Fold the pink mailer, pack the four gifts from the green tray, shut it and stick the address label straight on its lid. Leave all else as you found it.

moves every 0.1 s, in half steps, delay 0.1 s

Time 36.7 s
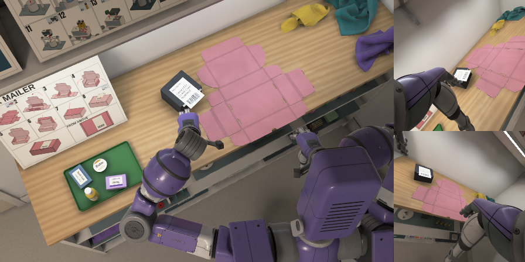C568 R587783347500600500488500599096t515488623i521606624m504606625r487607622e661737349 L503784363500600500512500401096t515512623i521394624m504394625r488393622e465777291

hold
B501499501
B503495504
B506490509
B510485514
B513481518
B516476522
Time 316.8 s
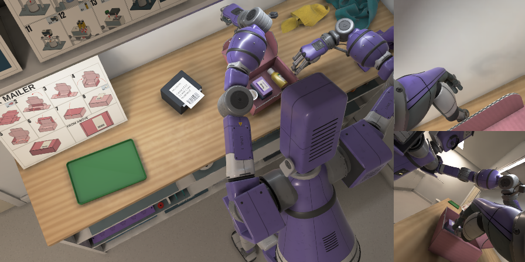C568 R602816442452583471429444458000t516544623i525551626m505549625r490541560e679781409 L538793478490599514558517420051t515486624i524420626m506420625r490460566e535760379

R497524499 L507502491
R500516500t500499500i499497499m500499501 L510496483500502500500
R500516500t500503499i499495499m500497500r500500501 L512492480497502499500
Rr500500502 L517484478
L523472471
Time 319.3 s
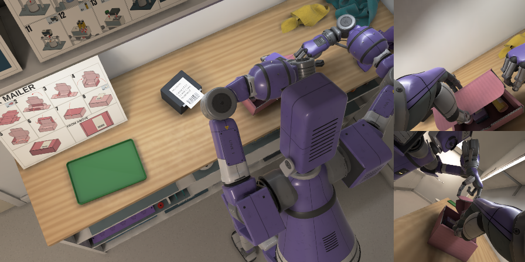C568 R604815446452583471429444458000t515542624i523549625m506549625r490540563e677781411 L574795427498600503558504419054t515489624i524420626m506420625r490460566e521747372

Rt501509497m500496498r500500499 Lt500498500
Rt502510496i499496498m500495497r500500499
Rt502508497i499497498m500497498r500500497 Lt501497500
Rt501502499i501501500m500500499
Rt500502499r500501498 Lt501496500
R499500503m499500500
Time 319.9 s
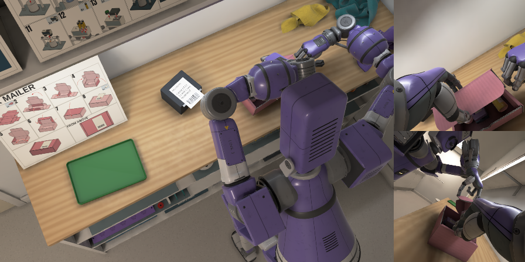C568 R604815446452583471429444458000t515542624i524548625m506550624r490541560e677781411 L574796427498600503558504419054t515488624i524420626m506419625r490460566e521747372

R489500522504500494500
R475502545508500488500t500502499m500499500e455512533 Lt500496500
R458502573512498482500e421512549
R444506591514496477500
R425512582514498477500
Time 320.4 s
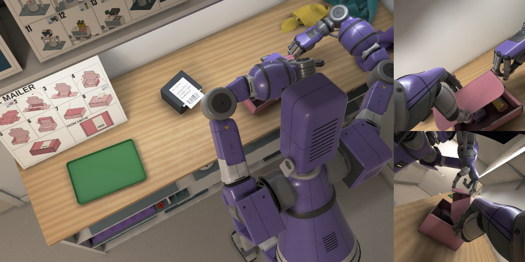C568 R596816461463590477424456452000t514541623i524548625m506550625r490542560e660782421 L574796427498600503558504419053t515487624i524419626m506419625r490460566e521747372

R409524553510500481500i501502500
R402530509506500489500
R401530468
R408526438e514510497
R417520421e526506494 Lt500497500
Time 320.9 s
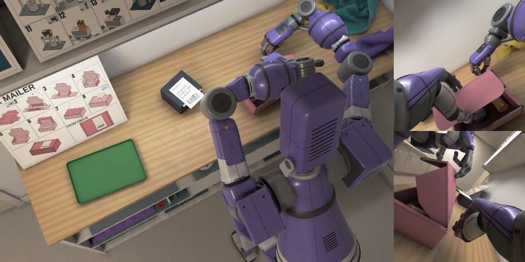C568 R571823460472594481420466450000t514541623i524548625m506550625r490542560e644784426 L574796427498600503558504419052t515487624i524419626m506419625r490460566e521747372

R435512425r500500501e524506495
R458508439e521508494 Li499501499
R482504466e514502497 Lm500501500
R494502485
hold
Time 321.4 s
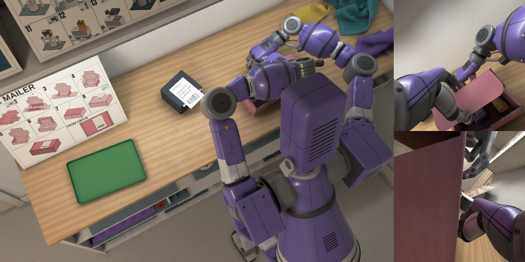C568 R561825448471594482420466450000t514541623i524548625m506550625r490542561e648785425 L574796427498600503558504419051t515486625i523420625m506420625r490460566e521747372

Rt500502499 Li501500501
Li501501501m500501500
Ri501503501 L501506497t500495499i500502500m500502499
L504514494500498500500t501492499i500504499m500504499r500500498
Rt499502499 L509520490503498503500r500500497
L510522487509498505500t501493500i500503500m500503500
L511526485513500510500i500503500m500503500r500500497
